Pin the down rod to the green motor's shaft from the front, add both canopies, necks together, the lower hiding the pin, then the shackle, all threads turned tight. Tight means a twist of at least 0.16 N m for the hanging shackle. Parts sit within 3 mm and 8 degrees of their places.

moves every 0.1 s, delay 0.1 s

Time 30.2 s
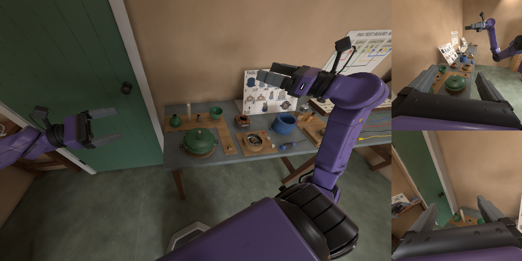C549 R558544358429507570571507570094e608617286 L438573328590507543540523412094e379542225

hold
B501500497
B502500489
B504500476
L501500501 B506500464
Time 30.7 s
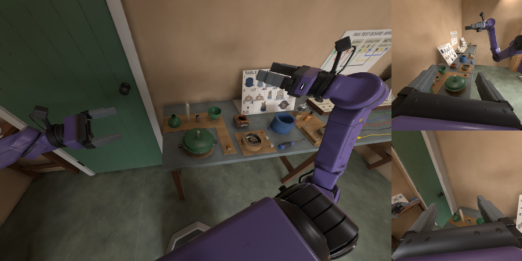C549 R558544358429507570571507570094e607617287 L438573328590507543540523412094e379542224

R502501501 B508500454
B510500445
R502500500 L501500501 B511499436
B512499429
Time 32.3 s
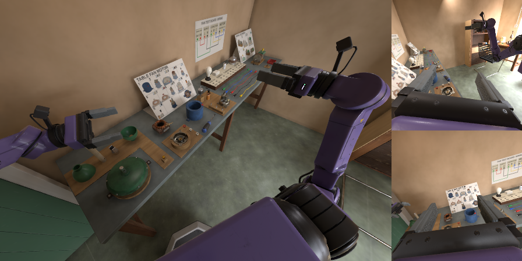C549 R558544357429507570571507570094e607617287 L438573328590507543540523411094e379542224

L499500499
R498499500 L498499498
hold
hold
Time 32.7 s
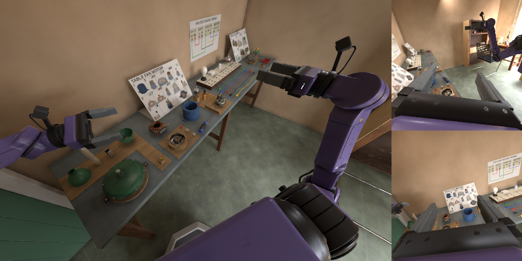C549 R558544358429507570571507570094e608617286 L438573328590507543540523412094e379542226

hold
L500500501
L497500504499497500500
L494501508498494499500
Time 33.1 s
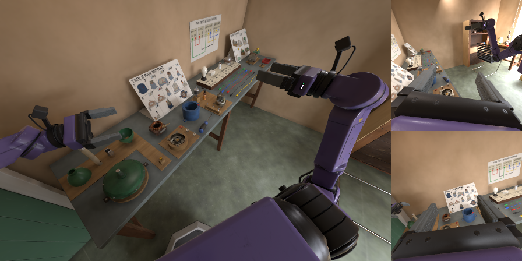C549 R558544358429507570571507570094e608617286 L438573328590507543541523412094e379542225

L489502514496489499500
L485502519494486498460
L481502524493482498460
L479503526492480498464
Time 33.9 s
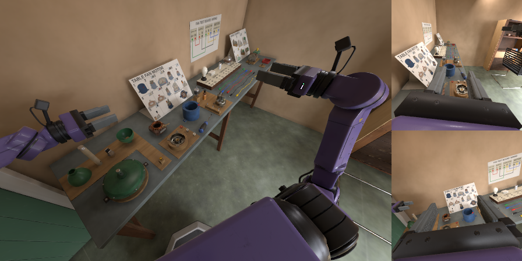C549 R558544358429507570571507570094e608617286 L425575343566513574573508432049e379540224

L473509518491479499500
L472510515490479499500
L471511512490479499500
L471512509490479499500
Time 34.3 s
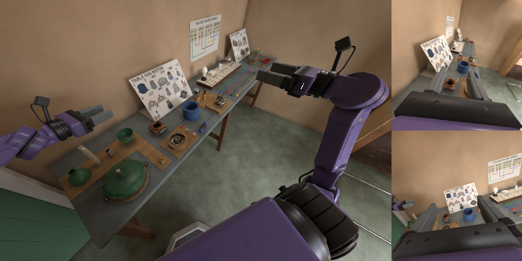C549 R558544358429507570571507570094e608617286 L415579350546522586589499454049e380539224

L471514506489479499500
L470514504489480498500
L471515501489480498500
L471515498488481499500
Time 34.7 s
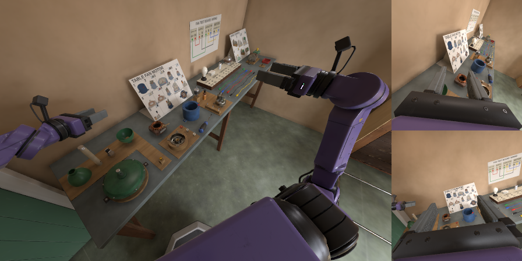C549 R558544358429507570571507570094e608617286 L404584352523533592597492479049e379540223

L472516494488481499500
L473516491487481499500
L475517488487481499500
L476516485487482499500
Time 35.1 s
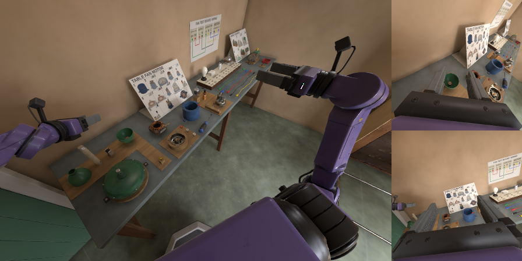C549 R558544358429507570571507570094e608617286 L394590350501547588599489504049e378542222

L478517482486482499500
L479517479485482498500
L482517476485483498500
L484516474485483498500
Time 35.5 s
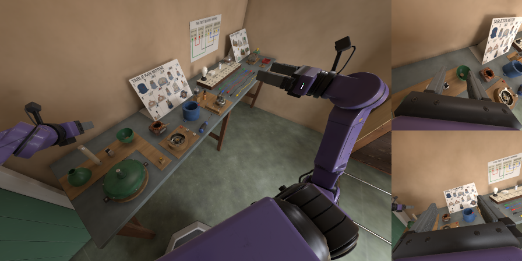C549 R558544358429507570571507570094e608617286 L386596343483562576595490529049e380537222

L487516472484484498500
L489515471484485498500
L492515473485487498500
L493516478487489498500
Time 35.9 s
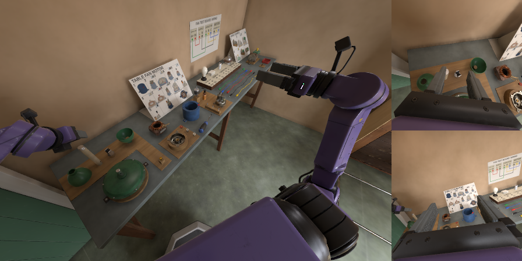C549 R558544358429507570571507570094e608617286 L381602332472576558587495549049e383533222

L492521488491492499500
L490525498494495499500
L491523504496497499500
L493516506
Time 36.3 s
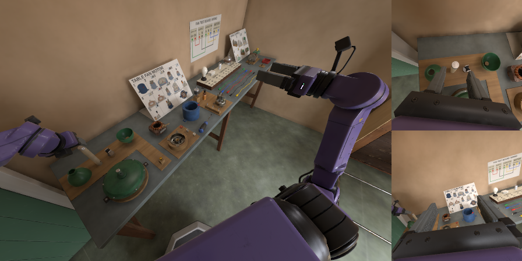C549 R558544358429507570571507570094e608617286 L378610328468583546582500557049e384532225

L497508504
hold
hold
hold
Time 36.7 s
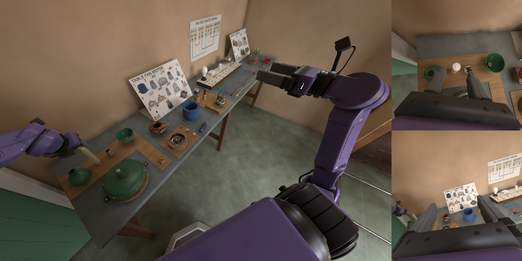C549 R558544358429507570571507570094e608617286 L377613330468583545582500558049e384534229

hold
L497504503
L495509505500500501500
L492516508
L491519510
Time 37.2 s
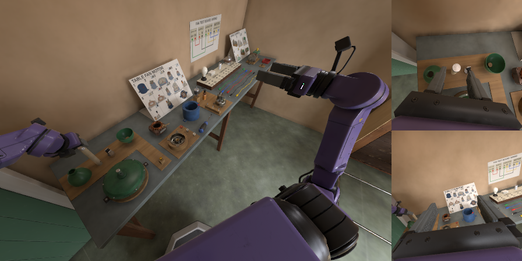C549 R558544358429507570571507570094e608617286 L376615331468583545582500558049e384534230

L491520511501500500500
L493518510
L495514508
L496509506
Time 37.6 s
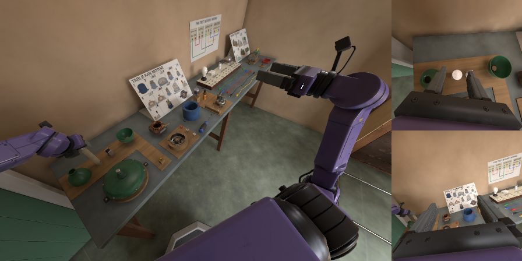C549 R558544358429507570571507570094e608617286 L373622334467583545582500558049e384538235

L498505503
hold
hold
hold
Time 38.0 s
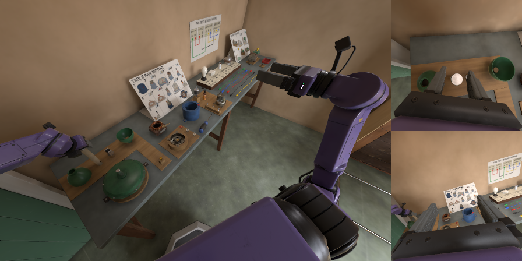C549 R558544358429507570571507570094e608617286 L372624336467583546582500558049e384540237

L500500499500500500460
L500500500500500500460
L500500500500500500465
hold
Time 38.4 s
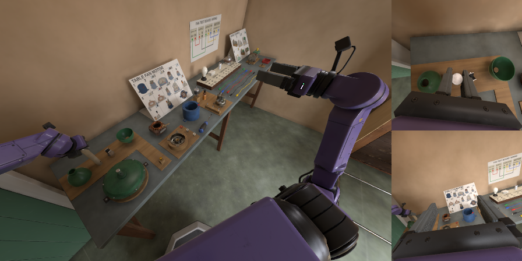C549 R558544358429507570571507570094e608617286 L372624336467583546582500558023e384540237

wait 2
L500492500
L500483500
L500469500
L502459499500501500500e505484488
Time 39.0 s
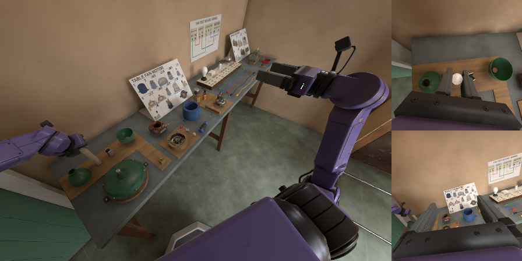C549 R558544358429507570571507570094e608617286 L372621336467583546582500558023e384539236

L508457497500504500500e505483485
L515462494500508500500
L524471490500512500500
L531479486500516500500
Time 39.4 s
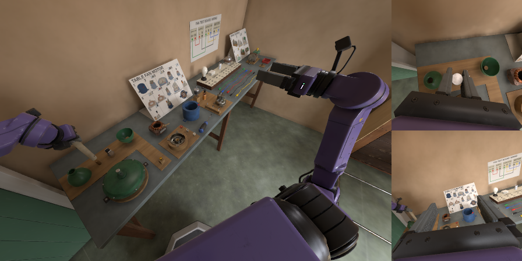C549 R558544358429507570571507570094e608617286 L375606334471583548585500552023e385533230

L536483484500519500500
L538484483500521500500
L540484483500521500500
L540485482500522500500
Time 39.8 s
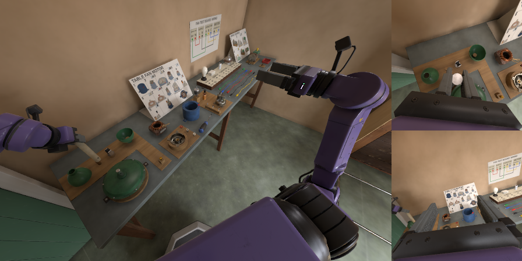C549 R558544358429507570571507570094e608617286 L388600329483583553595500531023e384532221

L540485482500522500500
L540485482500522500500
L540485482500521500500
L538486482500520500500
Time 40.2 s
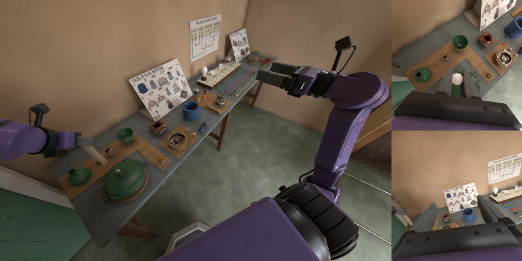C549 R558544358429507570571507570094e608617286 L403595322497583556600501503023e382534213

L534486484500518500500
L530489486500516499500
L524497489500513499500
L518505491500509500500
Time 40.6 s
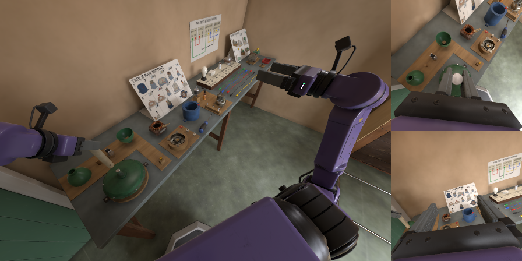C549 R558544358429507570571507570094e608617286 L415590316510583555598500481023e381535208

L510510495500506500500
L505511497
hold
L501503499
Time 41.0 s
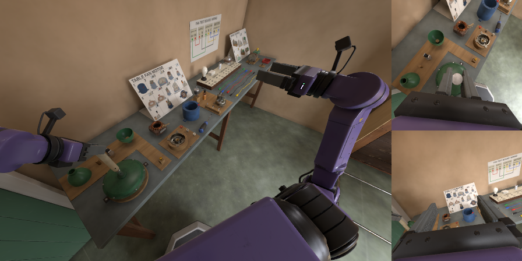C549 R558544358429507570571507570094e608617286 L419594315514583554597500474023e380537207

hold
hold
L500499500
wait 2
L500503500
L500506499
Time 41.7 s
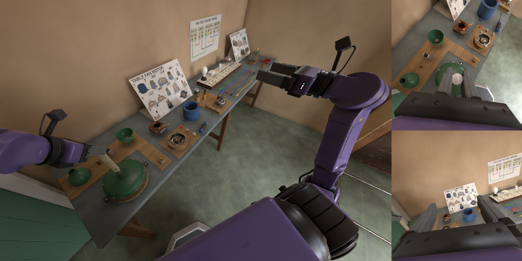C549 R558544358429507570571507570094e608616286 L419594315514583554597500474023e380537208

L500509499
L499509499
L499512500
L500515500
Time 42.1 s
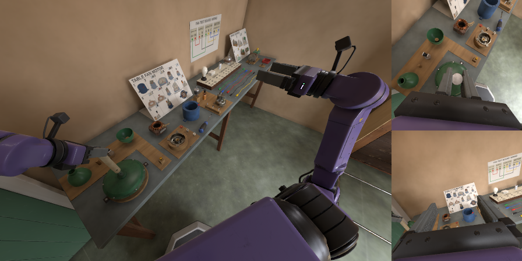C549 R558544358429507570571507570094e608616286 L419597314514583554597500474023e379538208

L500517500
L500518499
L500515499
L500512499
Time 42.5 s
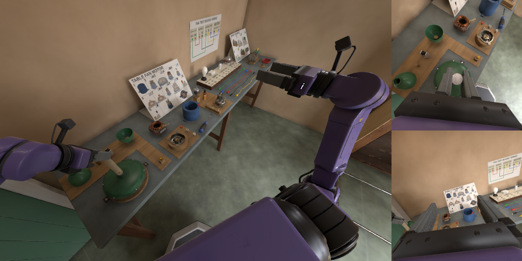C549 R558544358429507570571507570094e608616286 L419603315514583554597500474023e378539209

L500506500
hold
L500501500
hold
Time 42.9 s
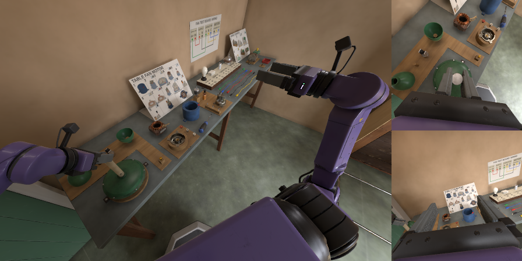C549 R558544358429507570571507570094e608617286 L419606315514583554597500474023e378540210

hold
L499502500500499500522
hold
L500501500500500500500
hold
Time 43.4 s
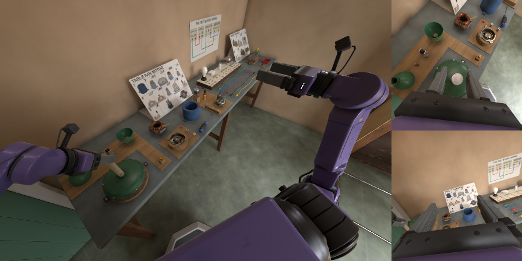C549 R558544358429507570571507570094e608617286 L419607315514583555597500475045e378540210

L500496497
L498490494
L496482488
L493475482500499500500
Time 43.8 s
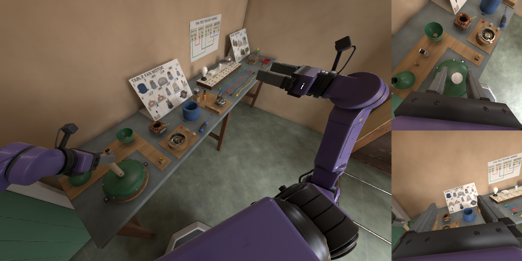C549 R558544358429507570571507570094e608617286 L418605314514583555597500475045e378540209

L487478480501497500515e493525470
L479488483502493500500e491536472
L468504488503489500500e490547475
L458519493505485500500e493554477
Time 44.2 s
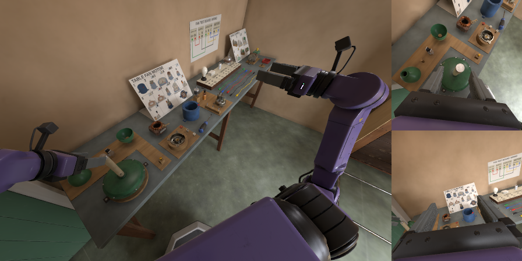C549 R558544358429507570571507570094e607617286 L414598307512582556598501478060e376549199

L451529495506481501500e496556476
L447534494507479501500
L446535493507479501500
L445534493507479501500
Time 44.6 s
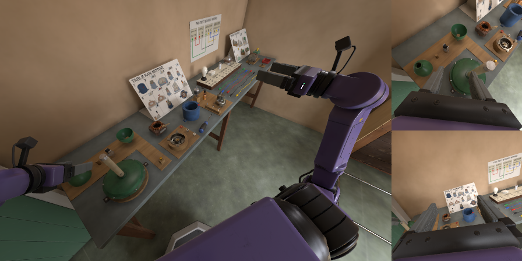C549 R558544358429507570571507570094e608616286 L397606305499577564600502500060e375569189

L446534494507479501500
L449532494507480501500
L454531496506482501500
L460529500505485501500
